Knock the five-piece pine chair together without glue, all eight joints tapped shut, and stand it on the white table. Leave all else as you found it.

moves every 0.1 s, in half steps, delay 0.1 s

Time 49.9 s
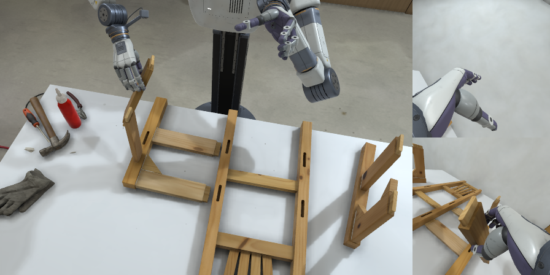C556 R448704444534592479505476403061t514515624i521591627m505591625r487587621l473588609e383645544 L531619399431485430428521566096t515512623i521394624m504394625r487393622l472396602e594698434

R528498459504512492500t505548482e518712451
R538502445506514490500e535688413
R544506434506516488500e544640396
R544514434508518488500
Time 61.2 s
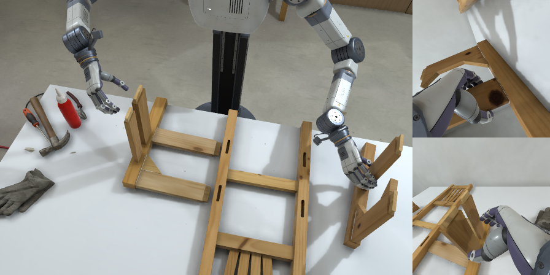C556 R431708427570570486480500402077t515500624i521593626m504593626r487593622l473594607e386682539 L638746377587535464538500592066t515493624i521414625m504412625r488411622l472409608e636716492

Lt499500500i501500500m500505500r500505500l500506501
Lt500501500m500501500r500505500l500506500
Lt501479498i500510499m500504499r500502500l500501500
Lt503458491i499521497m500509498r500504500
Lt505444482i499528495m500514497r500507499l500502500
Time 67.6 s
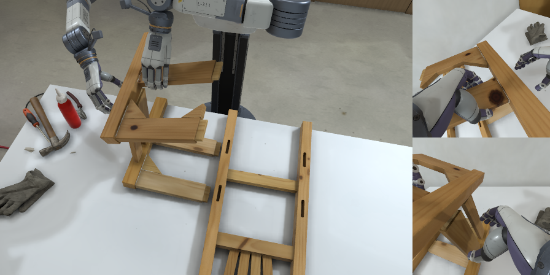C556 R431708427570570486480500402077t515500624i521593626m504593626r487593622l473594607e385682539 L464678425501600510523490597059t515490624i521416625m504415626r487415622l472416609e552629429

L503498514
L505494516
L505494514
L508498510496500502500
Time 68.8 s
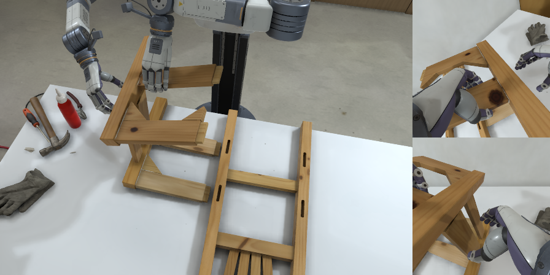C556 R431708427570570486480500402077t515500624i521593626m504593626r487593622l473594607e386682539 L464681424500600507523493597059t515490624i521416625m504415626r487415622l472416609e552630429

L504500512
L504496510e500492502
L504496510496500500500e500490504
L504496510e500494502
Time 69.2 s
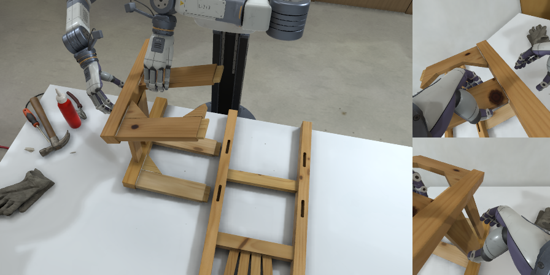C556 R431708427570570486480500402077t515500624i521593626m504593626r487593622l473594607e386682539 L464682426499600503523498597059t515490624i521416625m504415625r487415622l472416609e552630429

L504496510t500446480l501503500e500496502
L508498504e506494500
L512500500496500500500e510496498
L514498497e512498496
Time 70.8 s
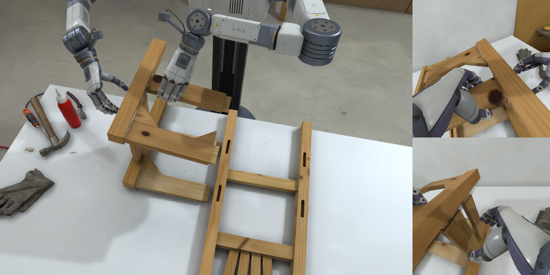C556 R431708427570570486480500402077t515500624i521593626m504593626r487593622l473594607e386682539 L470692425461591509523500597059t514490624i521416625m504415626r488415622l472415609e574644422

Le496498500
L500498502t503446480l500503501
L502498500
hold
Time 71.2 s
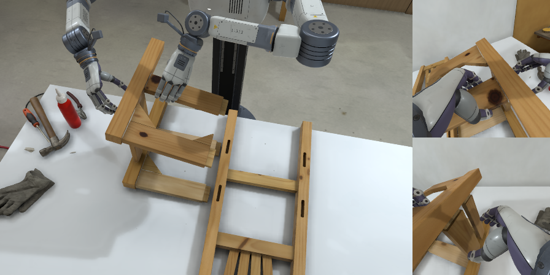C556 R431708427570570486480500402077t515500624i521593626m504593626r487593622l473594607e386682539 L468692426460591509523501597059t514490624i521416625m504415626r488415622l472415609e574645422

hold
hold
L500478500m500517496r500508499l500501500
L500462500498500498500
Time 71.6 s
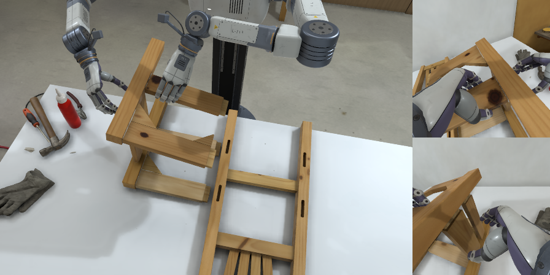C556 R431708427570570486480500402077t515500624i521593626m504593626r487593622l473594607e386682539 L468692426460591509523501597059t515490624i521416625m504415626r488415622l472415610e574645422

L496462498498500492500
L494474502497502486500
L492480502497502482500e470468509
L492480502495502482500e468466511
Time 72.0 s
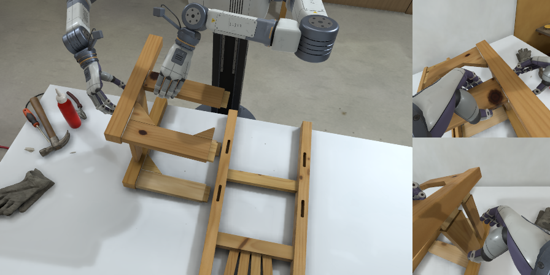C556 R431708427570570486480500402077t515500624i521593626m504593626r487593622l473594607e386682539 L468687425466593510524499597059t515490624i520416625m503415626r487416621l472415609e571641422

L492480500495500484500e468470511
L494482500495500484500e470472511
L494482500495500484500e470476511
L492482500495500482500e468476513
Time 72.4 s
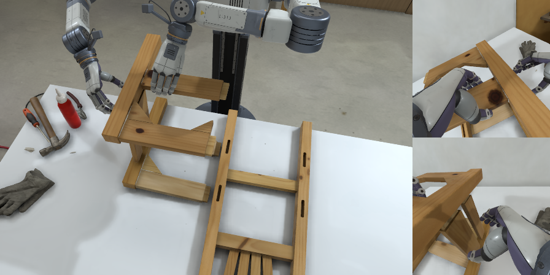C556 R431708427570570486480500402077t515500624i521593626m504593626r487593622l473594607e385682539 L467684425478597509524497597059t515490624i520416625m503415626r487416621l472415609e564635424

L492482500495500482500e465474515
L492482502497502482500e467476515
L492482502497502484500e467478515
L492480500495500484500e467480517
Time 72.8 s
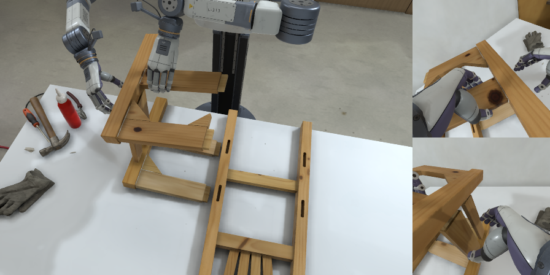C556 R431708427570570486480500402077t515500624i521593626m504593626r487593622l473594607e386682539 L465682425492599508524494597059t515490624i520416625m503415626r487416621l472415609e557631427

L492482500495500482500e463480519
L492484502495502482500e465482519
L492482502495502484500e467480519
L494484502495500484500l499503500e469484519
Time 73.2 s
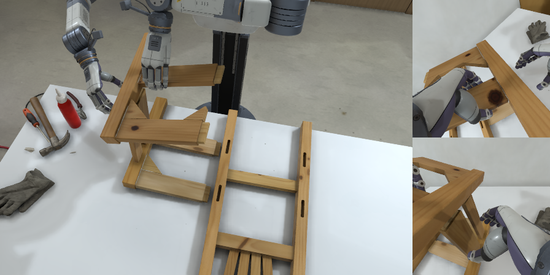C556 R431708427570570486480500402077t515500624i521593626m504593626r487593622l473594607e386682539 L464679425505600507524492597059t515490624i521416625m504415626r487415621l472415609e550627430

L494484500497500486500e471488517
L496488502496500490500e477490513
Ll500504501e490492508
L500494502496500498500
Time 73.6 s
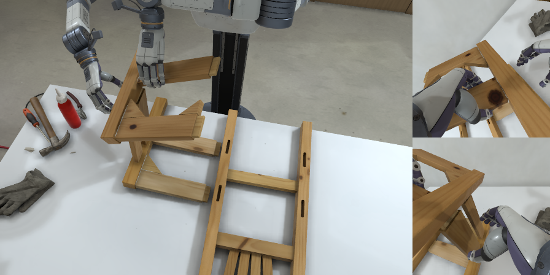C556 R431708427570570486480500402077t515500624i521593626m504593626r487593622l473594607e385682539 L463677425516599506523490597059t515490624i521416625m504415626r487415621l472415609e545625434

hold
hold
Li500531494l499503500
L502496500498500504500
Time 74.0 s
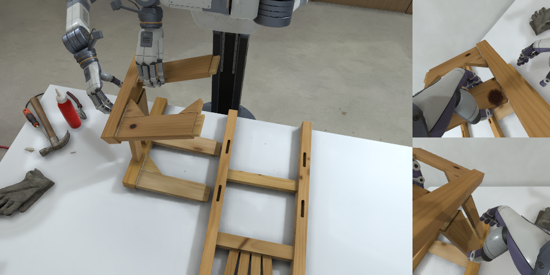C556 R431708427570570486480500402077t515500624i521593626m504593626r487593622l473594607e385682539 L463676425517598506523490597059t515490624i521416625m504415626r487415621l472416609e544625434

L502500500498500508500
L504502498498500510500
L506502500498502512500i500531494l500504501
L506502500498500510500
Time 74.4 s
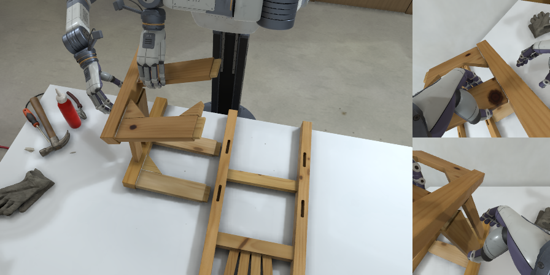C556 R431708427570570486480500402077t515500624i521593626m504593626r487593622l473594607e385682539 L463677425512599506524491597059t515490624i521416625m504415626r487415621l472415609e546626433

L504506500
L500506502498500502500
L502500508
L503496514
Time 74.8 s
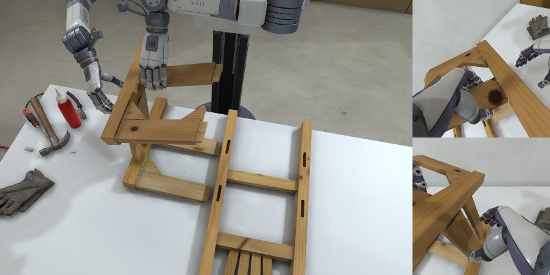C556 R431708427570570486480500402077t515500624i521593626m504593626r487593622l473594607e385682539 L464680425509599507524491597059t515490624i521416625m504415626r488415621l472416609e548627431

L505494516
L508496512
L508498506
L504500498496500500500
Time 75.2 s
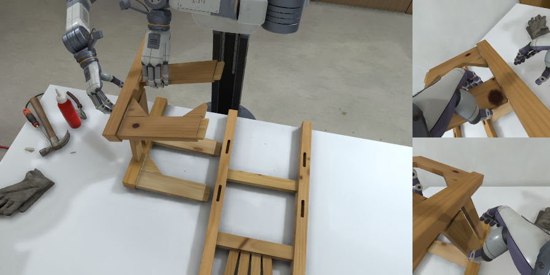C556 R431708427570570486480500402077t515500624i521593626m504593626r487593622l473594607e385682539 L465680427508599507524492597059t515490624i521416625m504415626r488415621l472416609e549627431

L496500492
L493498486
L491496484
L492500490494500502500e496494504
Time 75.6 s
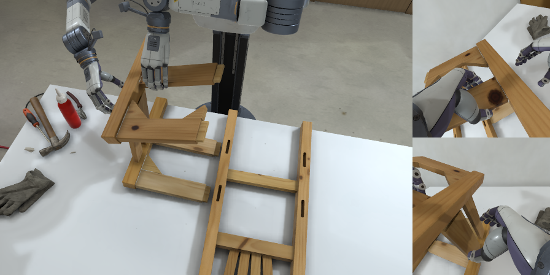C556 R431708427570570486480500402077t515500624i521593626m504593626r487593622l473594607e385682539 L464680425509599506524492597059t515490624i521416625m504415626r488415621l472416609e549628431

L498508502486500501500e496492504
L504510510486500501500e500494502
L504504512490500502500e500494502
L504498510e500494502
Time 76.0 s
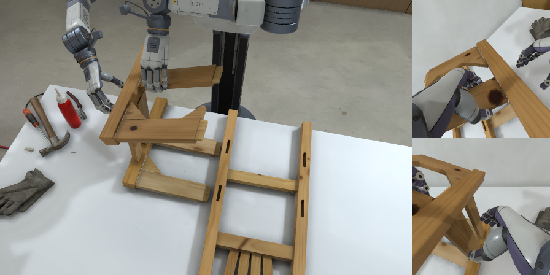C556 R431708427570570486480500402077t515500624i521593626m504593626r487593622l473594607e386682539 L464682425507600500524498597059t515490624i521416625m504415626r488415621l472416609e548627431

L504496510e500494502
L504496510e500496502
L504496510e500496502
L506496506e502496502
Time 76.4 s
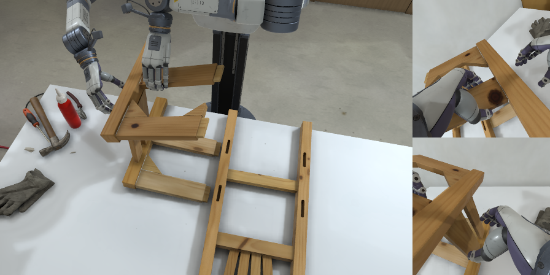C556 R431708427570570486480500402077t515500624i521593626m504593626r487593622l473594607e386682539 L465683427507600499524499597059t515490624i521416625m504415626r488415621l472416609e548627431

L510498500e508496498
L512500496496500500500e512498496
L514500497t503446480r499508500l500502500e512498496
L514504497498500506500e520502493
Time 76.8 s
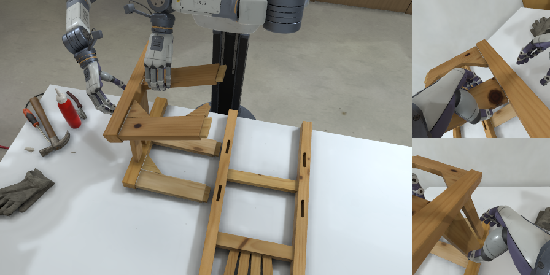C556 R431708427570570486480500402077t515500624i521593626m504593626r487593622l473594607e386681539 L466683426507600498524500597059t515490624i521416625m504415626r488416621l472416609e550627431

L514508497501500516500e537508485
L516512495503500524500l501503500e549518480
L518512495505500526500e553524478
L516514497503500526500e551526480
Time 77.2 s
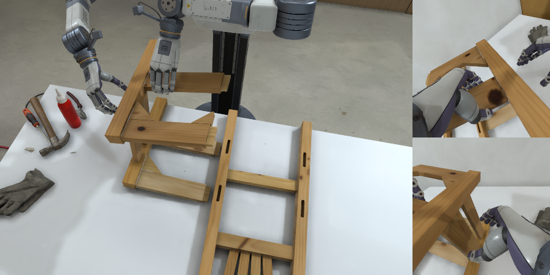C556 R431708427570570486480500402077t515500624i521593626m504593626r487593622l473594607e385682539 L468686426495600501524501597059t516490624i521416625m504416626r487416622l472416609e556629428

L512514496503500526500l500504501e551528482
L510516498503498528500e549532484
L508516498503498528500e547534486
L502514498503500520500e528528491
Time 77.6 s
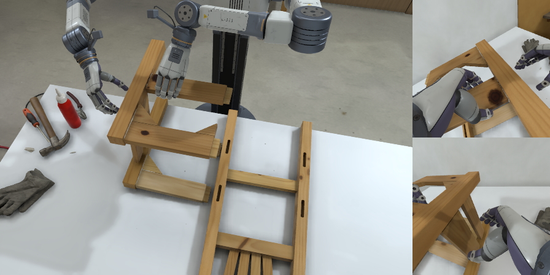C556 R431708427570570486480500402077t515500624i521593626m504593626r487593622l473594607e386682539 L470690425475597505524501597059t516490624i521416625m504416626r486416622l472416609e567636424

L494510500500500510500t502446480l501502500e506516496
L490504502e492504500
Le496498500
hold
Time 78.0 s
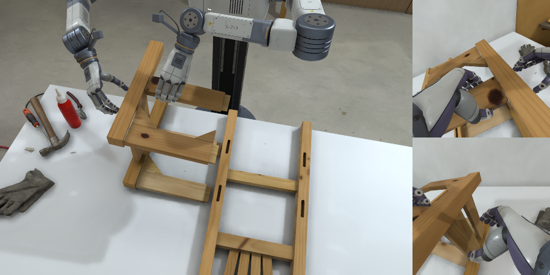C556 R431708427570570486480500402077t515500624i521593626m504593626r487593622l473594607e386682539 L468692425469595507524501597059t516490624i521416625m504416626r486416622l472416609e570640423

hold
hold
hold
R490472494498500490500 L498500502500500500500t500458489i500524497m501513497r501506499
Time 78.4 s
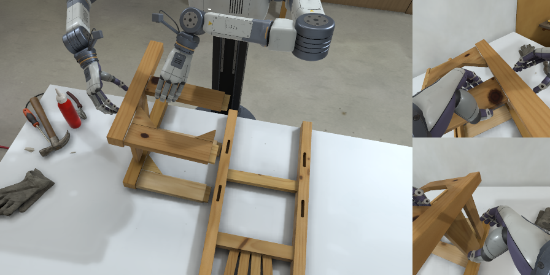C556 R431708427570570486480500402077t515500624i521593626m504593626r487593622l473594607e386682539 L469692425468595506524501597059t516490624i521416625m504416626r486416622l472416609e570640423

R480444487497500482500 Lt499485499i500508500m500504500r500502500l500501500
R485420479495500476500 L500498500t500501500i500499500m500499500r500499500l500499500
R499410478495500474500 Lt500503500i500497500m500497500r500497500l500497500
R517406479495500474500 Lt500504499i500495500m500495500r500494500
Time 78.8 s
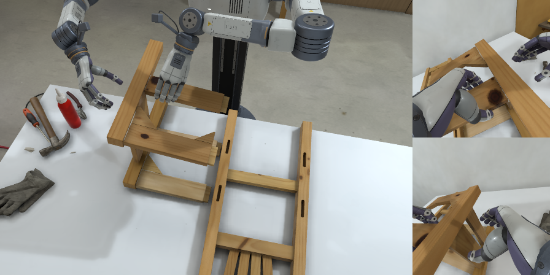C556 R429695424579560484480501402077t515500624i521593626m504593626r487593622l473594607e386683537 L468692425468595507524501597063t515493624i521414626m504415626r486415622l472416609e569641423

R533408481495500476500 L502496500t501517498i500483499m500484499r500484500l501490498
R547416482497498476500 L508478498t500515499i500486500m500488500r501488500
R559422484497498476500 L518454493t500508500i500494500m500495500r501495499
R568430489497496478500 L535440479500500498500t500498501i500504500l500496498e540464507
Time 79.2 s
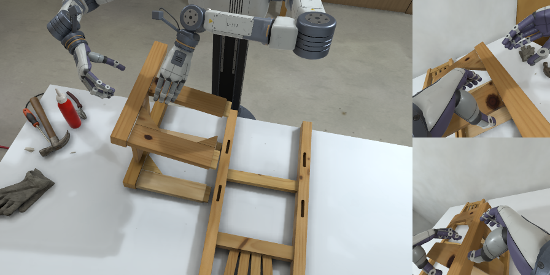C556 R436676420588544483481502402077t515500624i521593626m504593626r487593622l473594607e386686529 L469689425468595506524501597093t515507623i521398625m504401626r487401622l472405607e570640423

R576434495497496480500 L549438462500500494500e554464508
R582438497497496480500 L560452442500500492500e562480506
R584444497497496480500 L565474428500500492500t500498500e568496505
R586450499497494478500 L567492420500498494500e564502506
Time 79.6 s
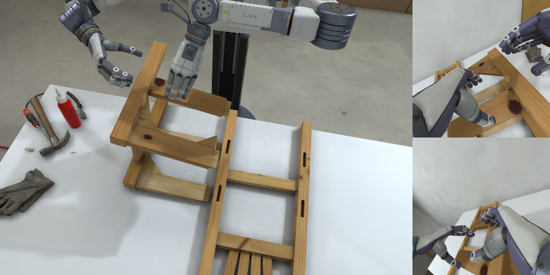C556 R453662419594530485484502401077t515500624i521593626m504593626r487593622l473594607e388688520 L480678416472596506524500597085t515504624i521404625m504403626r487403621l473406607e580634424

R584454503497494474500 L565500416500498494500
R572466507497494474500 L563502418498498494500
R554480506497494474500 L563506420498500494500
R532496503497496478500 L563508418498500492500
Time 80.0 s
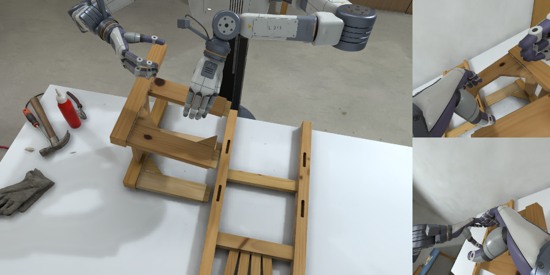C556 R470653420599513489489502401077t515500624i521593626m504593626r487593622l473594607e391691511 L494678398476597506523500597084t515503624i521404625m504403626r487403621l473406607e593635425

R514510501497498486500 L563508418500498492500
R502512500498500492500 L557508424500498494500e530506507
L550508434498498494500
L542504446498498494500
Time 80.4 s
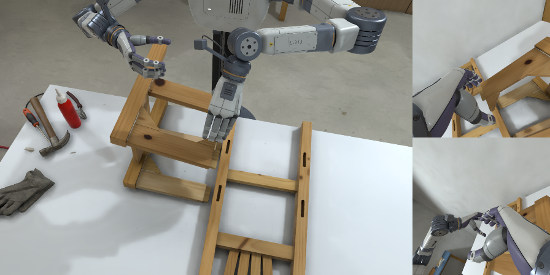C556 R473653420599503490490502401077t515500624i521593626m504593626r487593622l473594607e394697511 L507680382481598506522498598084t515503624i521404625m504403626r487403621l473406607e601638427

L531504461498498494500
L517502477
L504502492500500498500
L500500500
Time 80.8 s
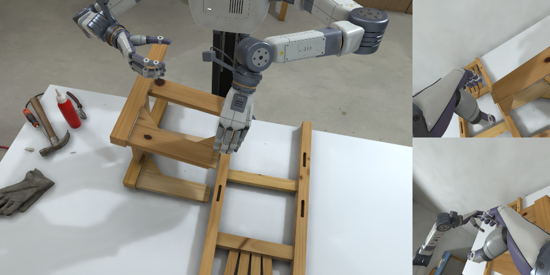C556 R473653420599503490490502401077t515500624i521593626m504593626r487593622l473594607e394697511 L513680375484599505521498598084t515503624i521404625m504403626r487403621l473406607e603639427

hold
hold
Rt504503501i500503499
Rt531521500i502516495m500510500r500504500l499501500
Rt553547487i503531488m500531496r499517498l497507497
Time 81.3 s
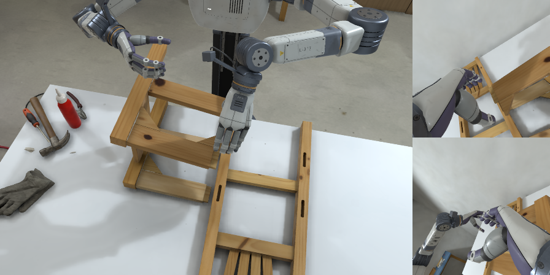C556 R473653420599503490490502401077t516501625i521593626m504593626r487593622l473594607e394697511 L513680375485599505521498598084t515503624i521404625m504403626r487403621l473406607e603639427

Rt552570468i505540479m501544489r497536489l493515492
Rt519579454i504533479m501546478r496542480l491520486
Rt489563459i503517486m501526484r496532480l490524479
Ri501506494m500512490l494515485
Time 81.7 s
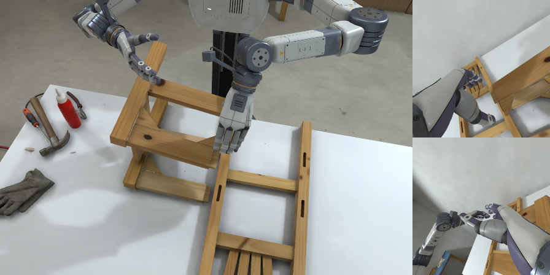C556 R472653420599503490490502401053t577568597i525634607m504637616r485627612l467608600e394697511 L513680375485599505521498598084t515503624i521404625m504403626r487403621l473406607e603639427

Rt487512493i500495504m500501499
Rt500495506i498460519m500480513r500491507l499500499
Rt499483517i495416504m500423515r503445522l502478515
Rt490473523i495411463m501396477r507403497l511434513
